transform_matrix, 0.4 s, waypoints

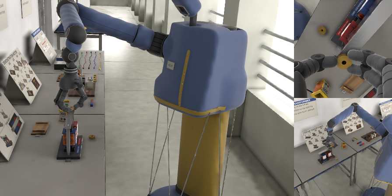R 754 -115 157, 0 0 -100, 100 -4 0, 17, tips 0 -21 158, 15 18 159, -15 18 160. Base. Camera 1590 1278 780, -65 -69 -33, -74 68 4
matrix: 0.043 0.999 -0.002 0.754 0.999 -0.043 -0.002 -0.115 -0.003 -0.002 -1.000 0.157; gripper: 0.017; thumb: 0.000 -0.021 0.158; index: 0.015 0.018 0.159; middle: -0.015 0.018 0.160
base: 0.000 0.000 0.000

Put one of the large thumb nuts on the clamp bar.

matrix: 0.042 0.999 -0.002 0.755 0.999 -0.042 -0.001 -0.116 -0.001 -0.002 -1.000 0.160; gripper: 0.002; thumb: 0.000 -0.016 0.155; index: 0.015 0.013 0.158; middle: -0.015 0.014 0.158
